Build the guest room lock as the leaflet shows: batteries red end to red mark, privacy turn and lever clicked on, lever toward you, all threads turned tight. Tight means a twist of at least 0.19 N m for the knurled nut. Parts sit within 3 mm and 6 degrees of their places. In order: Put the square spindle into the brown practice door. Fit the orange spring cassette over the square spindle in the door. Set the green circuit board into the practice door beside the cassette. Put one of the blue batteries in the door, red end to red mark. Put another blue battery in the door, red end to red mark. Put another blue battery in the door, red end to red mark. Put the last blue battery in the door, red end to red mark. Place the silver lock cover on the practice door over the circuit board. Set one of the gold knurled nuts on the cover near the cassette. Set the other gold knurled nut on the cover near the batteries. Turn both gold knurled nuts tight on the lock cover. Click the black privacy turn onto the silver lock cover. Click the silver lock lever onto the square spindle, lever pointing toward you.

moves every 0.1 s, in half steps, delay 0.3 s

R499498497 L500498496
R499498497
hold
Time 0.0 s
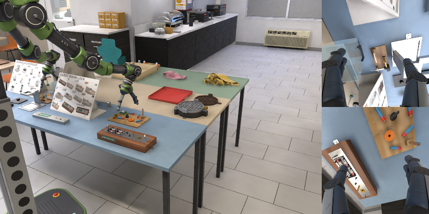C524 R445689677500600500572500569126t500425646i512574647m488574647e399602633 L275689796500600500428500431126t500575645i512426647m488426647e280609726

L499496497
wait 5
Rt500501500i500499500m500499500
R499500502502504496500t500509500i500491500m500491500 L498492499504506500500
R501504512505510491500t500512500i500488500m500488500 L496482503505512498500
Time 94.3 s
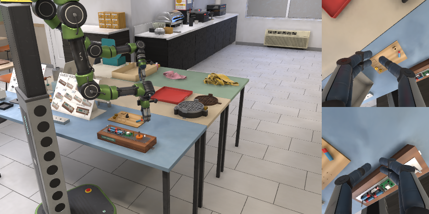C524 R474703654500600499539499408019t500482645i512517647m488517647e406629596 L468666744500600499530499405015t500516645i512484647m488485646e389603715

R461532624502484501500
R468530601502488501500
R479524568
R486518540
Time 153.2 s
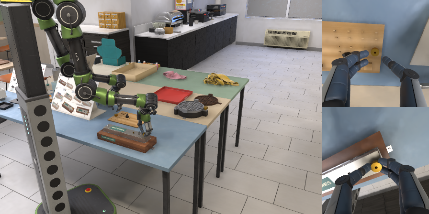C524 R475708615500600500565500424016t500483645i512515646m488517645e403630593 L416714720500600500415500553030t500524645i512477647m488477647e354627687

L497538501
L498528499498498499500
L498520499
L498512499
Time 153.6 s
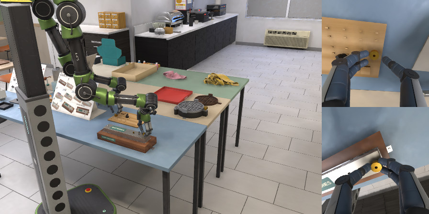C524 R475708615500600500565500424016t500483645i512515646m488517645e403630593 L416719720500600500413500550030t500524645i512477647m488477647e357626689

L498506499500500500500
hold
Lt500496500i500504500m500505500
Lt500495500i500505500
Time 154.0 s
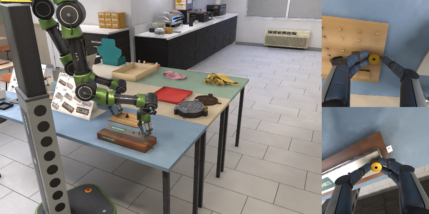C524 R475708615500600500565500424016t500483645i512515646m488517645e403630593 L416724720500600499413500549030t500524645i512477647m488477647e359626690

Lt500495500i500505500m500506500
Lt500495500i500505500m500506500
Lt500495500i500505500m500506500
Lt500495500i500505500m500506500
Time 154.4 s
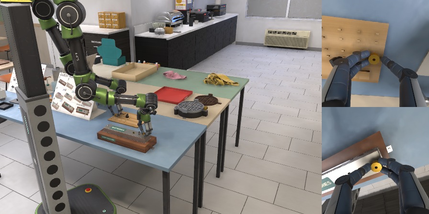C524 R475708615500600500565500424016t500483645i512515646m488517645e403630593 L416724720500600499413500549023t500521645i512480647m488480647e360625690

Lt500499499i500501499m500502499
Lt500495498i500504498m500504498
Lt500491496i500507497m500507497
Lt500489495i500508497m500509496
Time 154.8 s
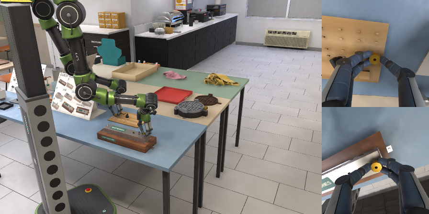C524 R475708615500600500565500424016t500483645i512515646m488517645e403630593 L416724720500600500413500549017t500518646i512483647m488484648e360625690

hold
Lt500490497m500509497
Lt500491497i500508497
hold
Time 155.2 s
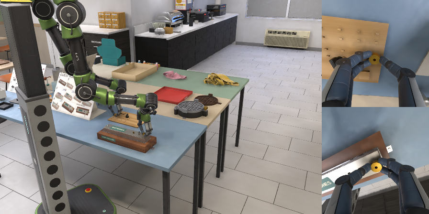C524 R475708615500600500565500424016t500483645i512515646m488517645e403630593 L416724720500600499413500549015t500516645i512484646m488485647e360625690

hold
L497490501
L499480497
L498464483500502500500
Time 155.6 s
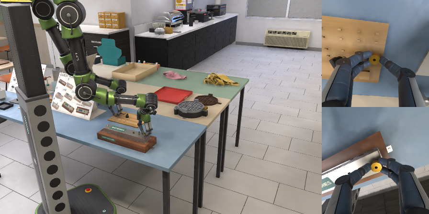C524 R475708615500600500565500424016t500483645i512515646m488517645e403630593 L416724720500600499413500549015t500516645i512484646m488485647e360625690

L498452465500508500500
L495444435500518500500
L496440408500528500500
L495442383500538500500
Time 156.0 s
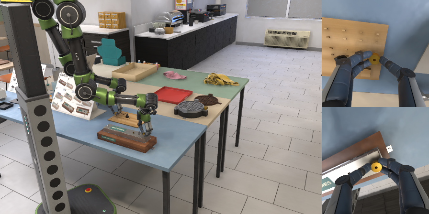C524 R475708615500600500565500424016t500483645i512515646m488517645e403630593 L416720719500600500413500549015t500516645i512484646m488485647e358626689

L495446369500546500500
L496452360500554500500
L495456358498556499500
L494462355498558499500
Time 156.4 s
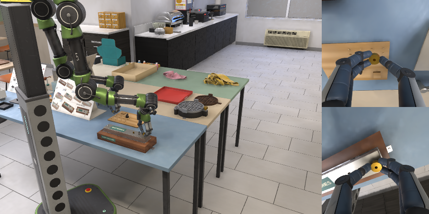C524 R475708615500600500565500424016t500483645i512515646m488517645e403630593 L416710703500600500423500564015t500516645i512484646m488485647e349628684

L494466355497558496500
L494474359496554495500
L495482367496546495500
L496494385496534498500
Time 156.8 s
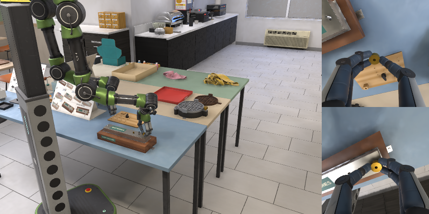C524 R475708615500600500565500424016t500483645i512515646m488517645e403630593 L416704682500600501444500583015t500516645i512484646m488485647e342629680

L497502406499522502500
L496510437500510504500
L499512463500502504500
L498512483501498503500
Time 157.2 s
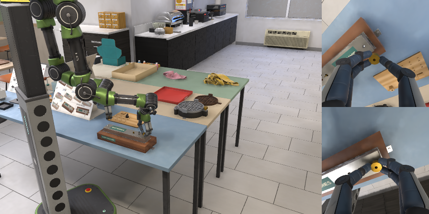C524 R475708615500600500565500424016t500483645i512515646m488517645e403630593 L415700659503600499469501595015t500516645i512484646m488485647e341629677

hold
hold
Rt500508498i500493497 L498500499
L498500499499500502500
